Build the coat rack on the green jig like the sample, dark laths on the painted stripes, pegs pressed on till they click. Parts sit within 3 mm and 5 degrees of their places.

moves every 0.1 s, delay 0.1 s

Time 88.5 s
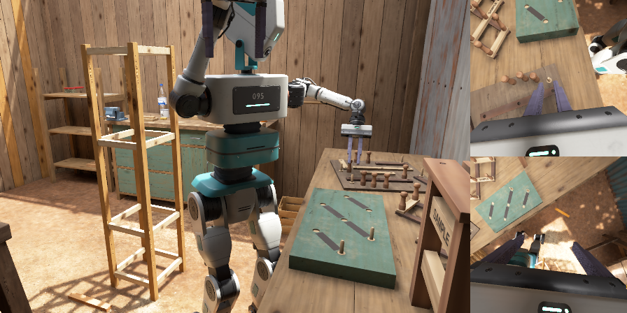C515 R502492456500600500413500450128e489457523 L632603591483587453406500534026e586525667

L495525486
L494529484
L495527485e514508495
L496521488e512507496
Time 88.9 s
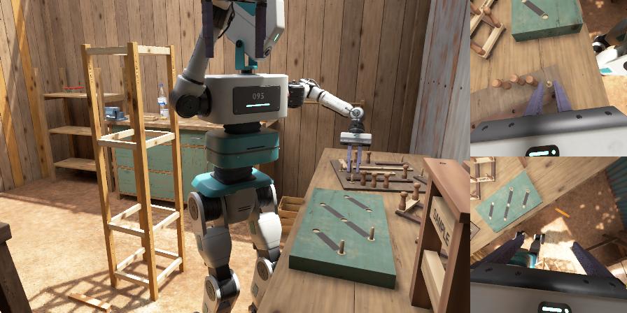C515 R502492456500600500413500450128e489457523 L630611586483587453406500534026e591526666

L497514492e509503497
L498507497e502502498
hold
hold
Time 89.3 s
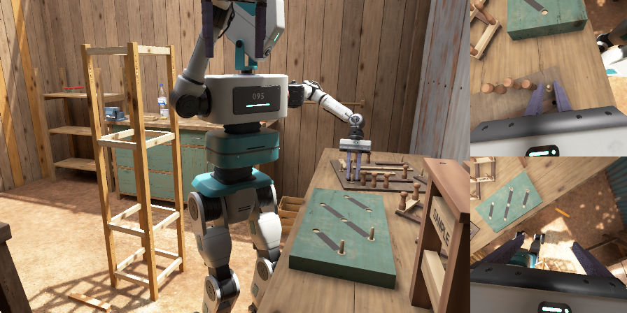C515 R502492456500600500413500450128e489457523 L629618582483587453406500534026e594528664

L501501500500501500474
hold
L500500500
hold
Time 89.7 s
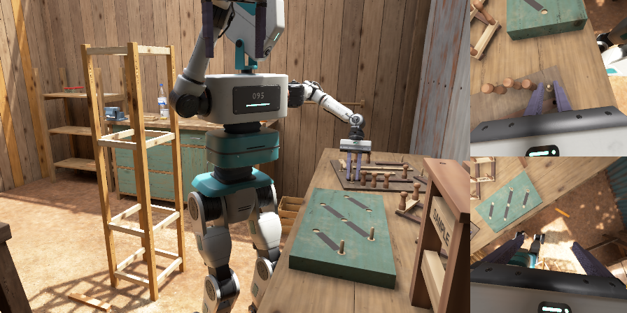C515 R502492456500600500413500450128e489456523 L629618582483587453406500535026e594528664

hold
hold
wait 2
L500486500
L500470500
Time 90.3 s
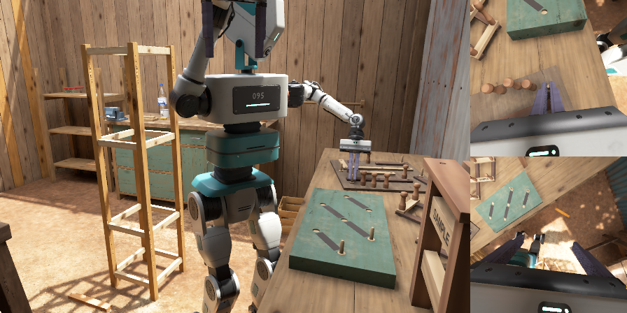C515 R502492456500600500413500450128e489456523 L629618582483587453406500535009e594528664

L499457499
L499452494e490494504
L497458475500499500500
L495470453500498500500
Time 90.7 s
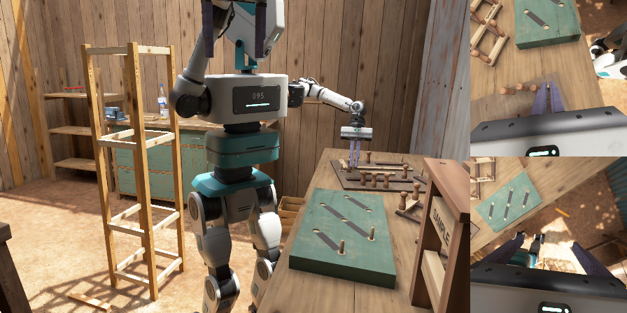C515 R502492456500600500413500450128e489457523 L629601581483587453406500534009e590524666

L492483440500498501500
L490493436499498501500
L486498437499497500500e546506469
L483499437
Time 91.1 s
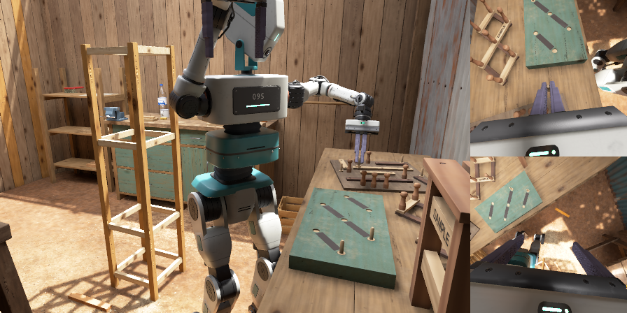C515 R502492456500600500413500450128e489457523 L626593558484587454405499532009e606523657

L480499438499497499500
L477500439499497500500
L473500441499497500500
L470500443499497500500
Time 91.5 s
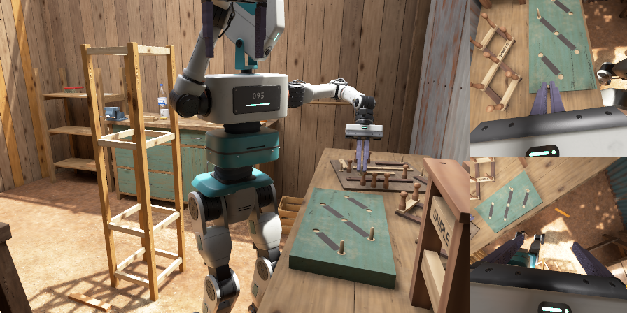C515 R502492456500600500413500450128e489456523 L617593531486587453404500528009e626526638

L467500445499497500500
L464500447
L461500449500497500500e514507429
L458500452500497500500e506505427
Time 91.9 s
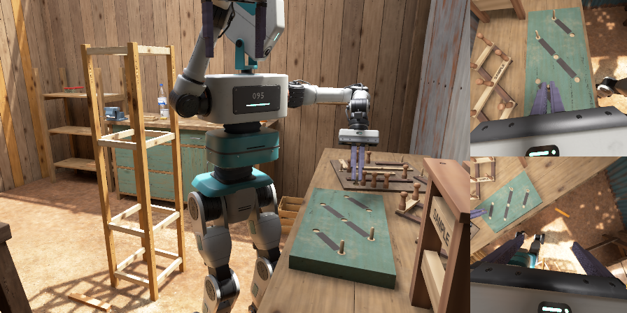C515 R502492456500600500413500450128e489456523 L603593507487587452403500525009e639530609

L456501454499497500500e498504428
L453503457499497500500
L451505459
L450508463499498500500
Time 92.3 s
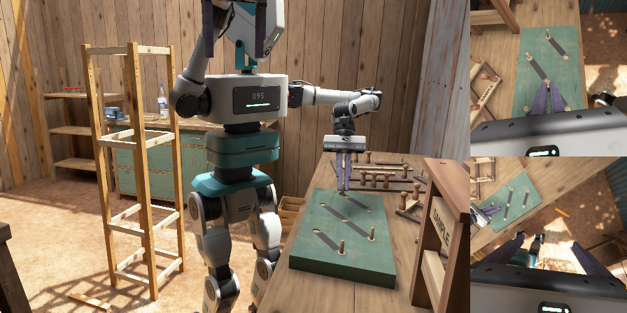C515 R502492456500600500413500450128e489457523 L584593486490587452402500520009e639533577

L455515469499498500500
L463521476
L477525486e484513477
L490525495500499500500
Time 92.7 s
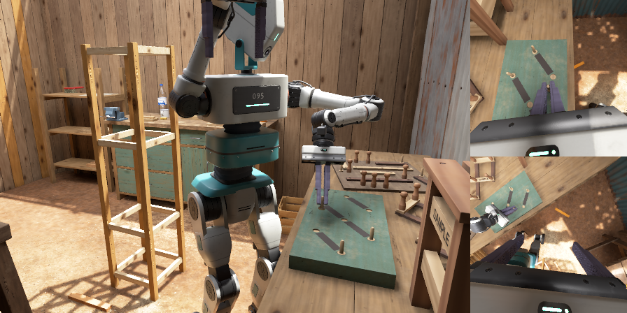C515 R502492456500600500413500450128e489457523 L565599472491587451402500518009e629538554

L497515499
hold
hold
hold
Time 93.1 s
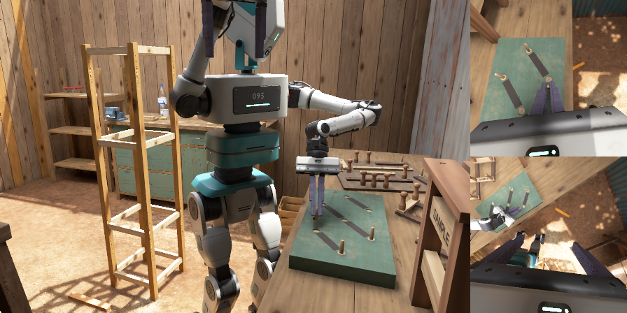C515 R502492456500600500413500450128e489457523 L562606471492587451401500517009e626541551

hold
L499501493503500500500
L498502485507500499500
L497503481509500498500
L496505483508500498500
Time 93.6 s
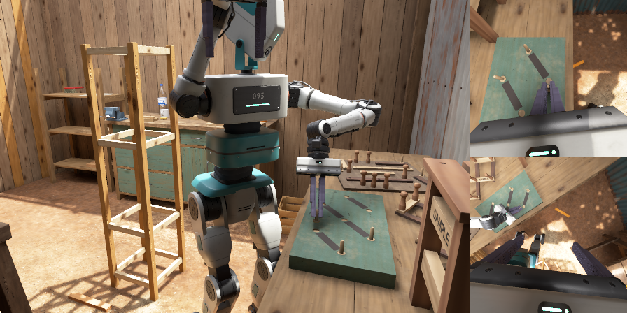C515 R502492456500600500413500450128e489457523 L562606468492589455401500517009e624541547

L497506491
L499506497501500500500
L500507500
L500507499
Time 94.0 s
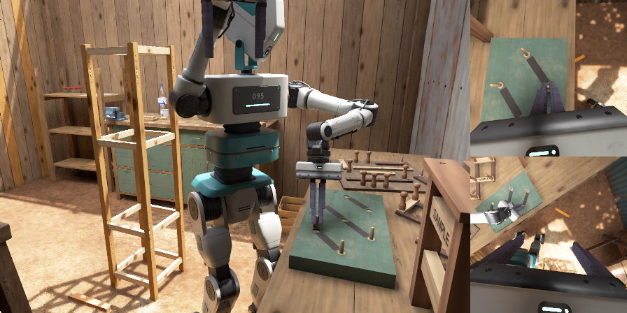C515 R502492456500600500413500450128e489457523 L561609463494592462401500517009e619540541

L500505498499500500500
L500503497498500500500
L501503499493500501500
L501503501488500502500
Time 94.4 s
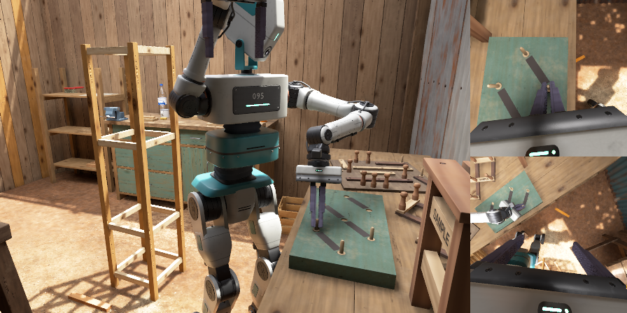C515 R502492456500600500413500450128e489457523 L561611462494592461401500517009e618542541

L501502501491500502500
L500501501
L500501500500500500500
hold
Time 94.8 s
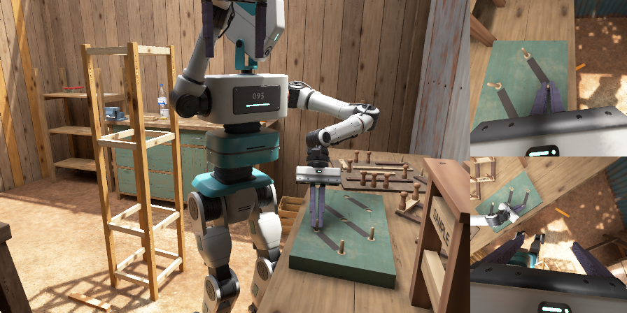C515 R502492456500600500413500450128e489457523 L561612463491587451402500517009e622544546

hold
hold
hold
L500501500500500500517
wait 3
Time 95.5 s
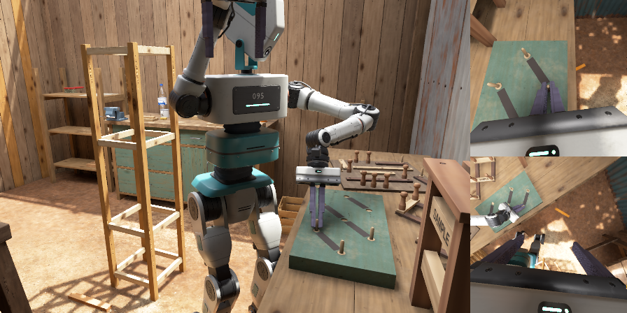C515 R502492456500600500413500450128e489457523 L561612463491586450402500517009e622545546

hold
hold
L500492500
L500479500
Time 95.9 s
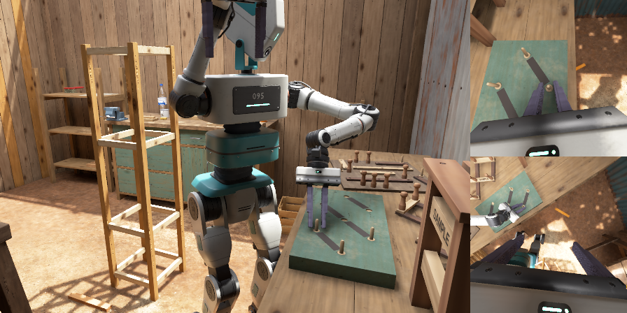C515 R502492456500600500413500450128e489457523 L561612463491587451401500517026e622545546

L503469506501502500500
L509465518501506500500e516476515
L517471533502511500500
L523482546502515500500
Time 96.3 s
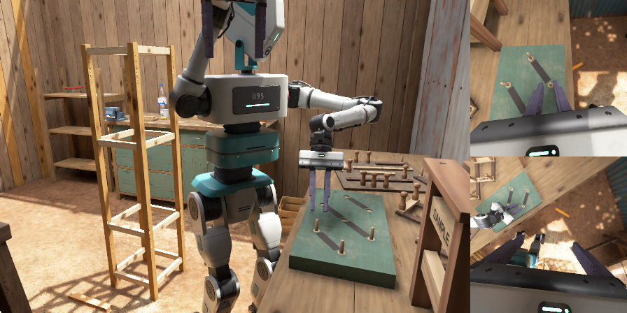C515 R502492456500600500413500450128e489457523 L563600466490587452402500521026e626538549

L527492555503518499500
L528499559503519499500
L528501559503519499500
L528501559503519498500
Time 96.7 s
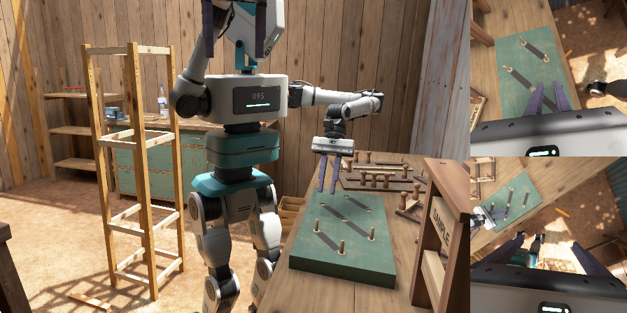C515 R502492456500600500413500450128e489457523 L575595492478589459412500548026e638533573

L528501559503519498500
L528501560503519498500
L528501560503519498500
L528502560503519498500
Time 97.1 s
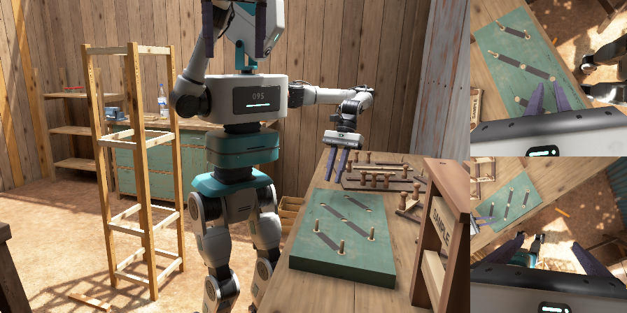C515 R502492456500600500413500450128e489457523 L587595518471591469429501570026e640531603

L528502560503519498500
L528501561503519498500
L528501561503519498500
L528501561502519497500
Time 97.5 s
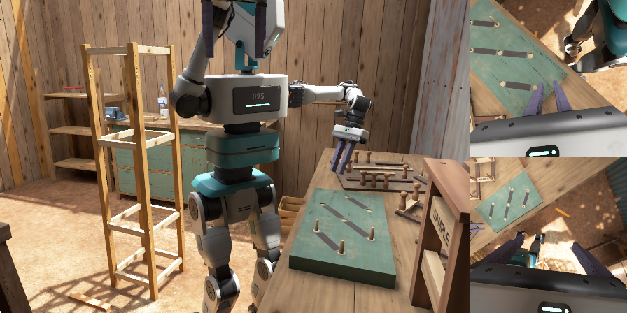C515 R502492456500600500413500450128e489457523 L599595544467592480451501587026e632528628

L528501561502520497500e471496541
Re500499501 L528501562502520497500e470499536
L528501561502519497500e469498533
L528501562502519497500e469495529
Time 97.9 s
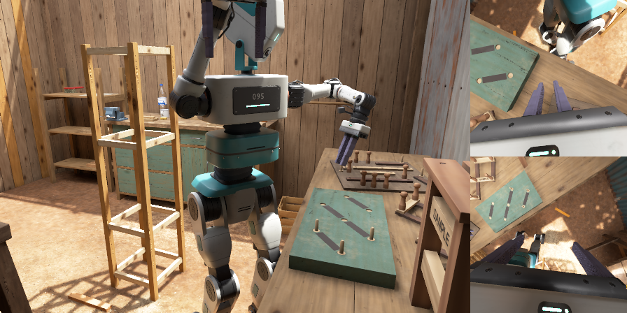C515 R502492456500600500413500450128e489457523 L609596566467594490474501597026e619525647

L528502562502519497500e470496525
L528501562502519497500
L528501562501519497500
L528502562501519497500
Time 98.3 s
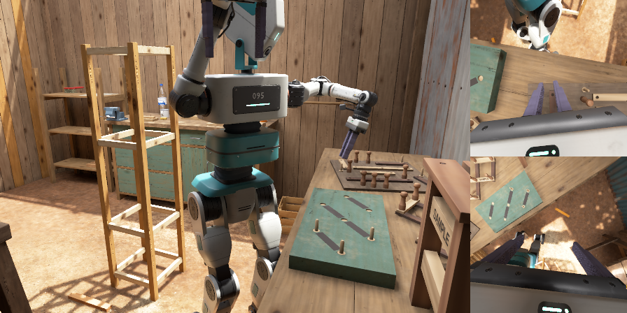C515 R502492456500600500413500450128e489456523 L622596596469595501505501600026e605523658

L526504558501518497500e478499512
L523508552501516497500
L517513540501512497500
L511518526501507498500
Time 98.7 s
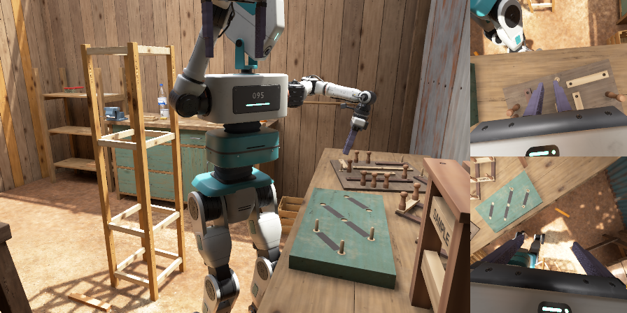C515 R502492456500600500413500450128e489456523 L631597617474596506527501596026e595522664

L506516513501504499500
L503508506
hold
L500500500
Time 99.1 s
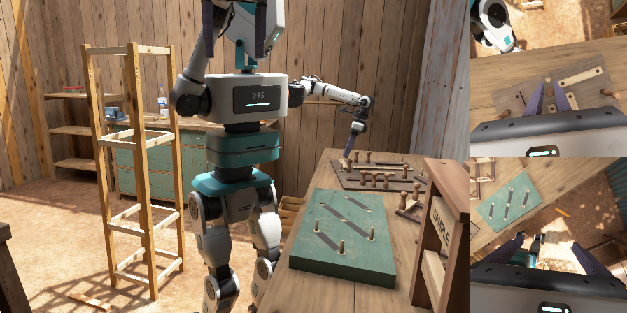C515 R502492456500600500413500450128e489456523 L634603624475596509534500594026e594522664

hold
L498507499
L495519499
L494527500e501507500
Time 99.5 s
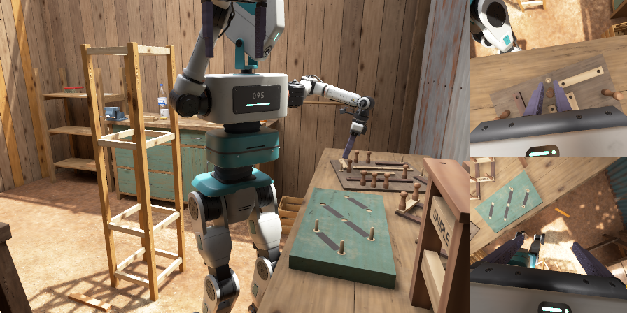C515 R502492456500600500413500450128e489456523 L634604624476597509534500594026e594522664

L493528501
L494524501
L495518501
L498511501
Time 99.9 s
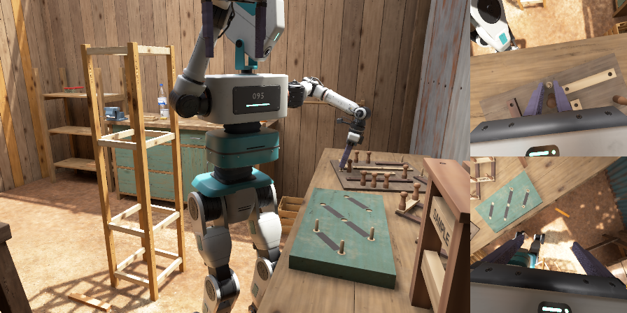C515 R502492456500600500413500450128e489456523 L630617624475596509534500594026e594524664

hold
L500501500
L500500500500500500475
hold
hold
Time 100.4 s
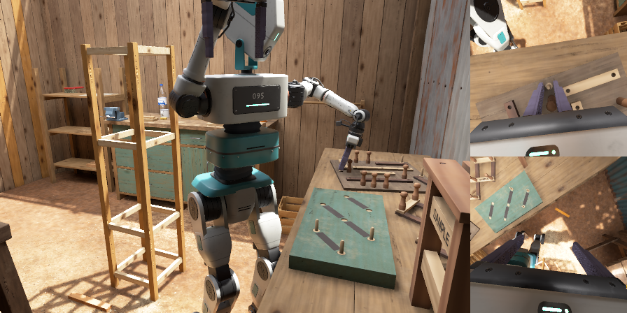C515 R502492456500600500413500450128e489456523 L630619624476597509534500594026e595524664

hold
hold
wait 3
L500485500
L500469499e489497505
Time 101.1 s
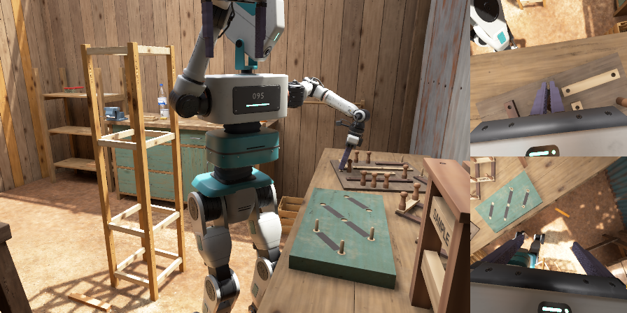C515 R502492456500600500413500450128e489456523 L630619624476597509534500594008e595524664

L499456499
L498451494500498500500
L493458474500491500500
L487471451500484501500e517501493
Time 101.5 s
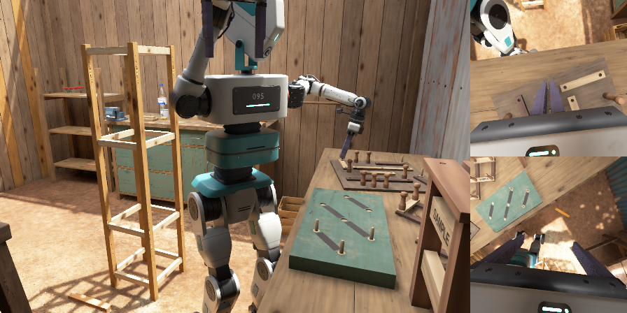C515 R502492456500600500413500450128e489457523 L630602623476597509533500594008e590521665

L484484439500480501500e528505487
L483494435499479501500e532507484
L482499434499479501500
L482500433499478500500
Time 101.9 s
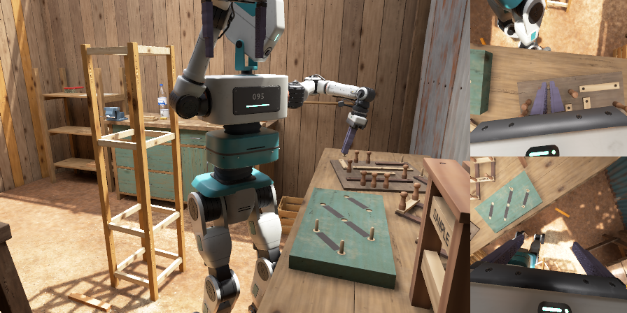C515 R502492456500600500413500450128e489457523 L624593599475597503507499600008e600522661

L481500433499478500500
L481500433499478500500
L481501433499478500500
L481501434498478500500
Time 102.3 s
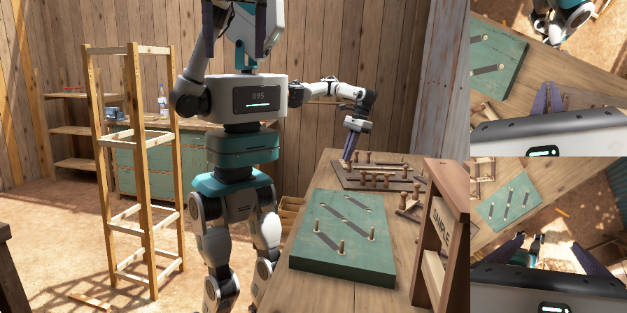C515 R502492456500600500413500450128e489456523 L616593571476597495475499597008e618524648

L480500434498478501500
L480500434499478501500
L480500434499478500500
L479500434499478500500e522507435
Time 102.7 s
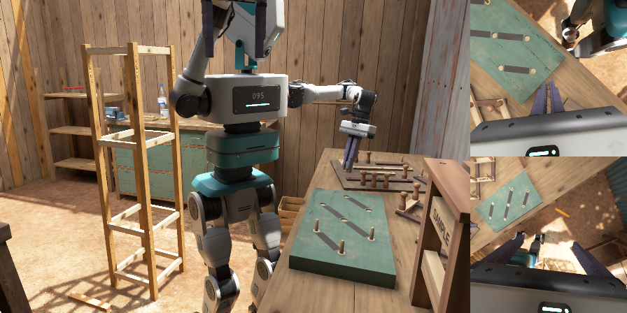C515 R502492456500600500413500450128e489456523 L608593543478597487445499584008e633527626

L479501435499478500500
L479501435499478499500
L479505435499478499500
L479509437498479500500
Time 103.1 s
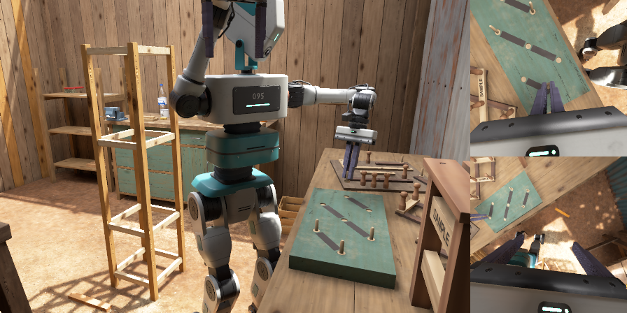C515 R502492456500600500413500450128e489457523 L599594515484597481421499562008e640530597

L481516445498481500500
L485522456499485500500
L491526473499490500500
L496526487e495508488
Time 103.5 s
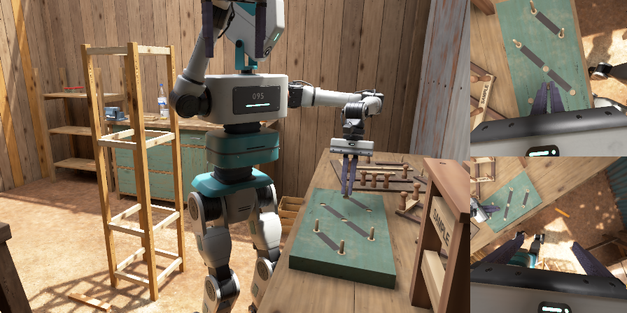C515 R502492456500600500413500450128e489457523 L592598494489597477409499540008e637534571

L499517496
hold
hold
L501500500
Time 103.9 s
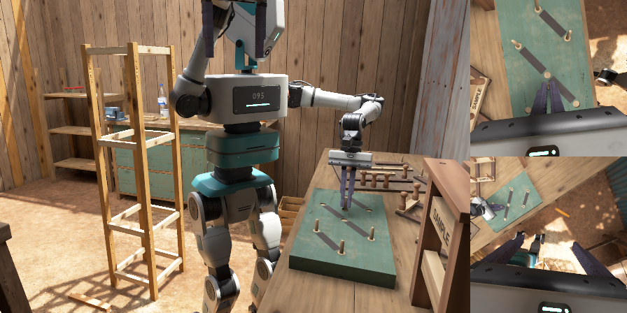C515 R502492456500600500413500450128e489456523 L590607488491597476406500535008e636537568

L500500499501499499500
L498501492504499498500
L496502486506500497500
L494503483508501497500
L495505484508500497500
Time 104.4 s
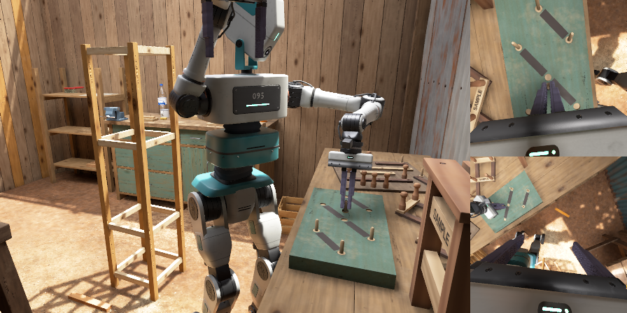C515 R502492456500600500413500450128e489456523 L589607485493598481406500534008e633536562

L497506490
L499506497
L500507500
L500507499
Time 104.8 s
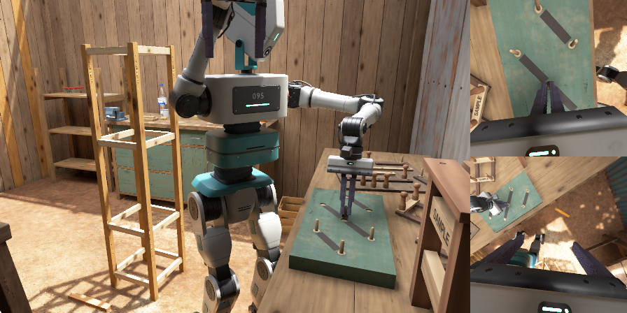C515 R502492456500600500413500450128e489456523 L587609481496599488406500534008e629537553

L499505498
L499503497498500501500
L500504499493500503500
L501505501488500504500
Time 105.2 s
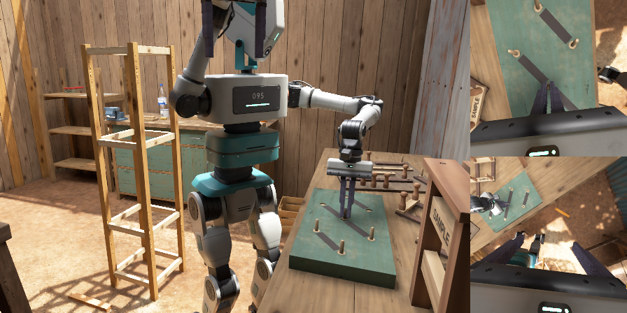C515 R502492456500600500413500450128e489456523 L587611480495599487406500534008e629538553

L501505501491500503500
hold
hold
hold
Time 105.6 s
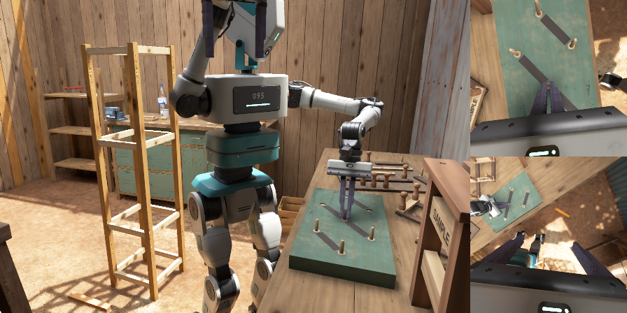C515 R502492456500600500413500450128e489456523 L587612481491597476406500534008e632540561

L500500500
hold
hold
hold
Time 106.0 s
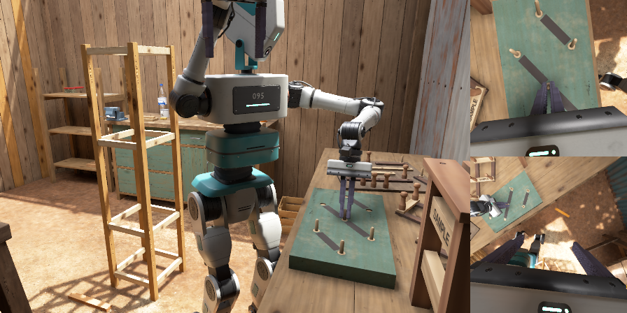C515 R502492456500600500413500450128e489456523 L587612480492597476406500534008e632540561

L500500500500500500518
hold
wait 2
L500499500
L500489500
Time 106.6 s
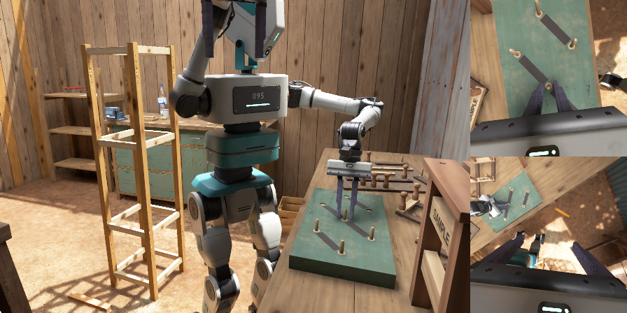C515 R502492456500600500413500450128e489456523 L587612481491597476406500534026e632540561

L501476500
L508468508
L516466518500499500500
L527474531500497500500
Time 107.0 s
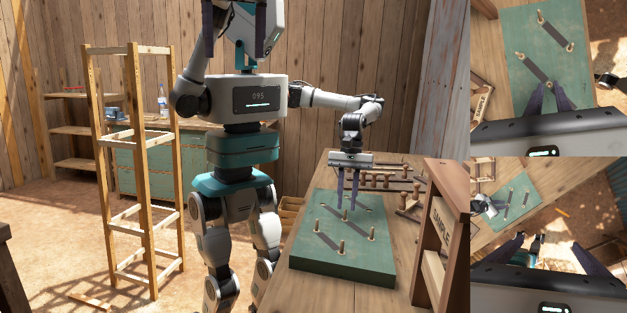C515 R502492456500600500413500450128e489456523 L589604482492597475406500534026e633536563

L536486541500496500500
L541495547501497501500
L542499548501497501500
L541501548501496500500
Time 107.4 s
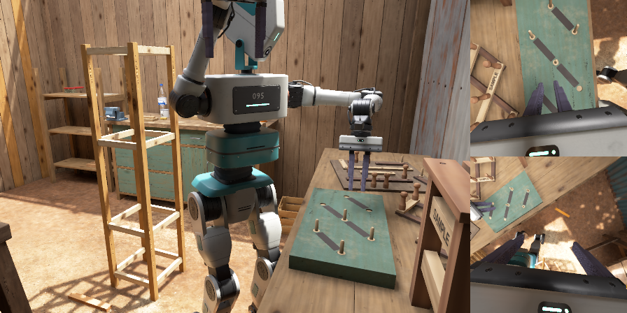C515 R502492456500600500413500450128e489456523 L603596498492596475405500530026e640532584

L541500548501496500500
L542500548501496500500
L542501548501496500500
L542500547500497500500
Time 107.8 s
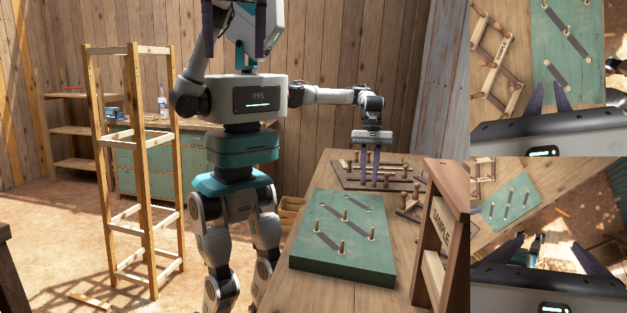C515 R502492456500600500413500450128e489456523 L621596519494597475403500524026e638530611

L541500547500497500500
L541500548501496499500
L542501548501496499500
L542501547501496500500e481496531
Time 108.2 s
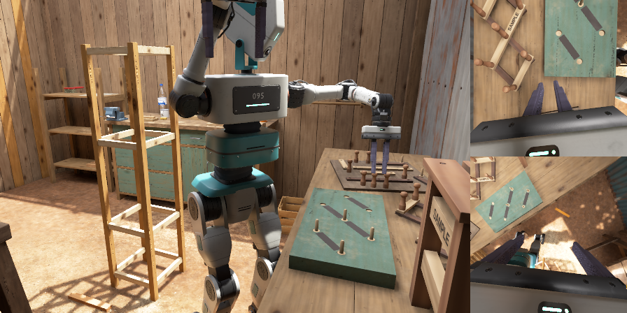C515 R502492456500600500413500450128e489456523 L636596538495596474402500520026e630526632

L542500547500496500500e482500526
L542500547500496500500
L541500548501496500500
L541500548501497500500
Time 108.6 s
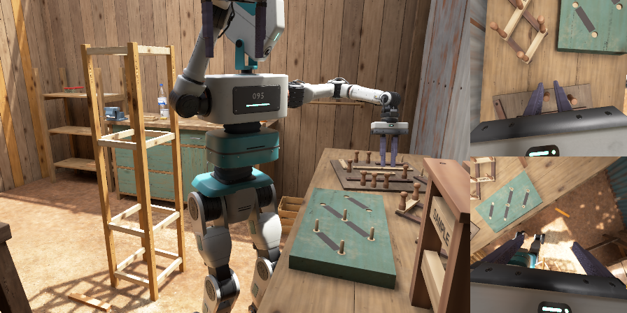C515 R502492456500600500413500450128e489456523 L657596561496596473401500513026e622525644

L542500548501497499500
L542501548501496499500
L542500547500496499500e501504500
L541500547500496500500
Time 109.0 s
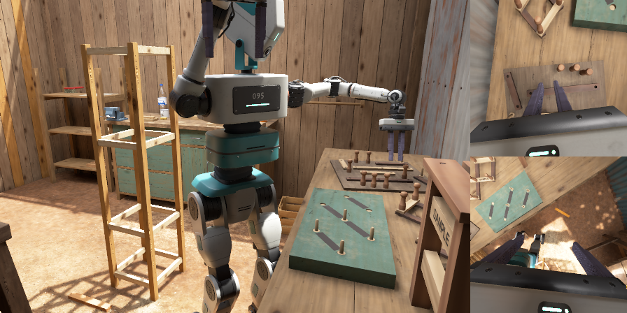C515 R502492456500600500413500450128e489456523 L675596583498597474400500508026e618523647

L541501546501496499500
L538505543501497499500
L533509537501497499500
L523515526
